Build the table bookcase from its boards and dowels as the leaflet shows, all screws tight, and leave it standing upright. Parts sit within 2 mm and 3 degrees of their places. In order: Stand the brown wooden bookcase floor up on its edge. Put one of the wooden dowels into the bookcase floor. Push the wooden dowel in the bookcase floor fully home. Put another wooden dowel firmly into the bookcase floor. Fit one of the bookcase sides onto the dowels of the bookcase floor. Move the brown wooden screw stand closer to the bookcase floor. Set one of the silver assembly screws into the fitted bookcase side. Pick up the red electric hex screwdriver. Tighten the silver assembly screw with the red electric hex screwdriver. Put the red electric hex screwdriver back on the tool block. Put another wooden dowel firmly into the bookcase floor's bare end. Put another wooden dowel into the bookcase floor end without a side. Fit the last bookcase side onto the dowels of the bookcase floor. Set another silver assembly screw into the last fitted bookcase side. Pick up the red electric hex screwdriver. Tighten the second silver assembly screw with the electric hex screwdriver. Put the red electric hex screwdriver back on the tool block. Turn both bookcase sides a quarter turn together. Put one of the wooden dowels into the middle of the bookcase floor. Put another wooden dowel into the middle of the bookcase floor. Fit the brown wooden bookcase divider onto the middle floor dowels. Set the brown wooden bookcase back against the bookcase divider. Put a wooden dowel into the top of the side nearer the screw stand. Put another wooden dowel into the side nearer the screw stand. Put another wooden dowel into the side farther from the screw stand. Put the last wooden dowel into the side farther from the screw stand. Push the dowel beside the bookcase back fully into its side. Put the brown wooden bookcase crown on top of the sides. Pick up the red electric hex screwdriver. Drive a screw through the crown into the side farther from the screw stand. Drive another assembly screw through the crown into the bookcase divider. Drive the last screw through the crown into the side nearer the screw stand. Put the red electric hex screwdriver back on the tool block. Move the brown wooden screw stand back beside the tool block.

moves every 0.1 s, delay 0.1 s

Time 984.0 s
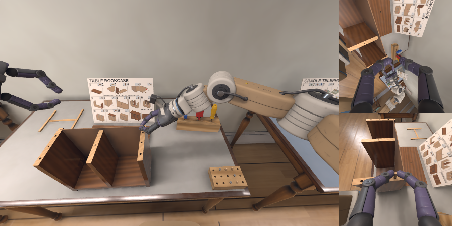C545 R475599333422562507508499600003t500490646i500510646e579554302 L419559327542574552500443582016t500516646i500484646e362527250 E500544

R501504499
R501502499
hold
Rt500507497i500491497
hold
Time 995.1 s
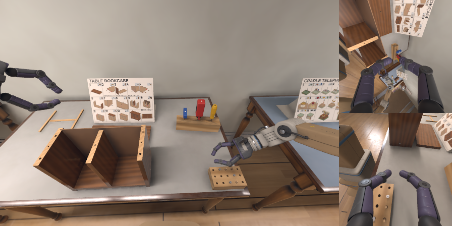C545 R557643322418557490487498599017t500483646i500516646e618565282 L419559327542574552500443582016t500516646i500484646e361527250 E500544

R532519492501497493500
R524519494500498495500
R514518496500499496500
R505515497500499498500
R500509498e492505504
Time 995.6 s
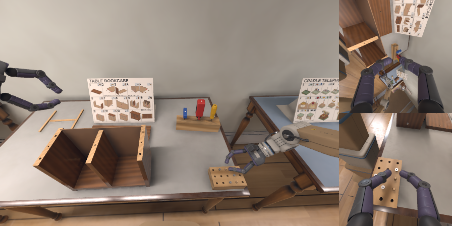C545 R571653319424564488483499599017t500483646i500516646e614568283 L419559327542574552500443582016t500516646i500484646e361527250 E500544

R500504499
R500500499
hold
hold
hold
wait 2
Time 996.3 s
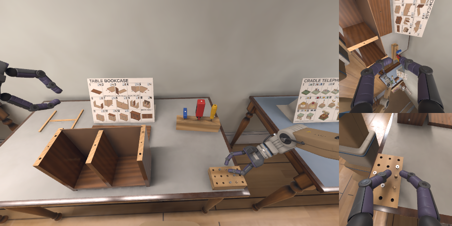C545 R571655319424564487483499598017t500483646i500516646e614568284 L419559327542574552500443582016t500516646i500484646e361527250 E500544

hold
hold
R499499499
R498499499
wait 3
R500504499500501500500
R499509500
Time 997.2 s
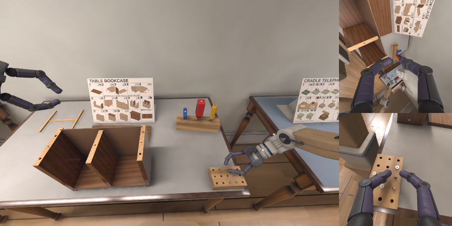C545 R570656319424564487483499599017t500483646i500516646e613569284 L419559327542574552500443582016t500516646i500484646e361527250 E500544

R499510500
R500508500
R500506499
R500504498
hold
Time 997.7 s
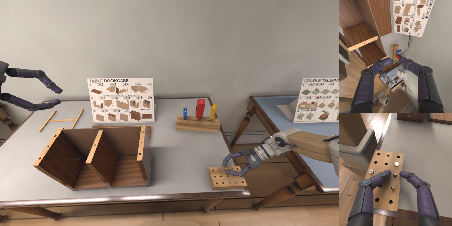C545 R570661320424564487483500599017t500483646i500516646e609573285 L419559327542574552500443582016t500516646i500484646e361527250 E500544

hold
hold
Rt500506500i500496501
hold
Rt500506500i500495500
Rt500506500i500494500
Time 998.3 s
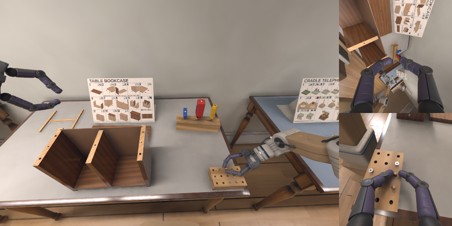C545 R570661320424564488483499599008t500489646i500513647e609573285 L419559327542574552500443582016t500516646i500484646e361527250 E500544

Rt500506500i500494500
Rt500502499i500497499
Rt500504497i500492496
Rt500506496i500488494
R500499499499500500500i500490495
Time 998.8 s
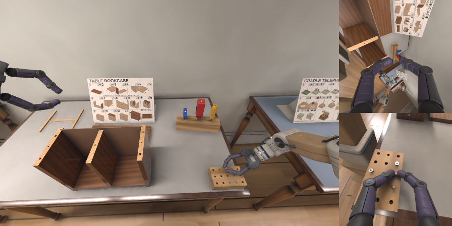C545 R570661320424564488483499599003t500491646i500510647e609573285 L419559327542574552500443582016t500516646i500484646e361527250 E500544

Rt500507497i500490496
hold
hold
hold
R500498498
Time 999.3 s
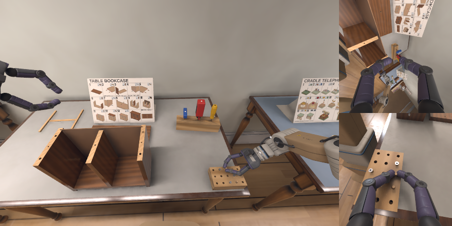C545 R570661320424564487483500599003t500491646i500510647e608573285 L419559327542574552500443582016t500516646i500484646e361527250 E500544

R500495498
R500489498
R499481499
R498474498
R490470497
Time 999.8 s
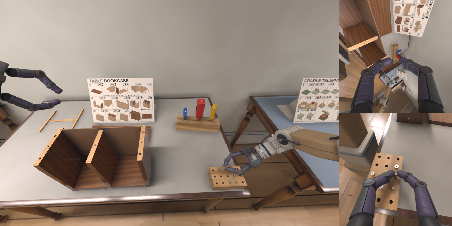C545 R569654320425564487484500599003t500491646i500510647e614567284 L419559327542574552500443582016t500516646i500484646e361527250 E500544

R478470496
R467469495
R460469494e508489498
R457469494
R456469494
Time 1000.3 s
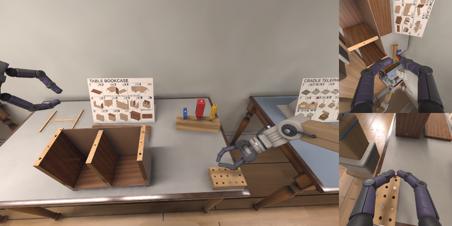C545 R552638318425565487484500599003t500491646i500510647e621561281 L419559327542574552500443582016t500516646i500484646e361527250 E500544

R457470494500499501500
R457469495
R457469495
R458469494e488493514
R457469494
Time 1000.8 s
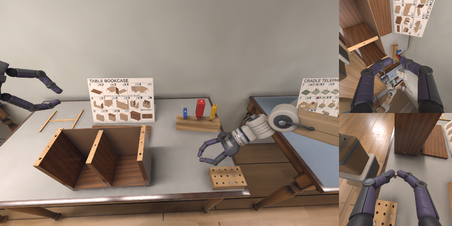C545 R529623315425565487483500598003t500491646i500510647e617558285 L419559327542574552500443582016t500516646i500484646e361527250 E500544

R456469494500499500500
R457469494
R457469494
R458470494
R458470494
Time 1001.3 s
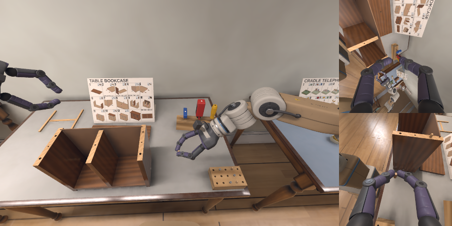C545 R505607312425565486482501598003t500491646i500510647e605554294 L419559327542574552500443582016t500516646i500484646e362527250 E500544

R458469494e469485517
R458469495
R459470495501499501500
R463473494
R471482495
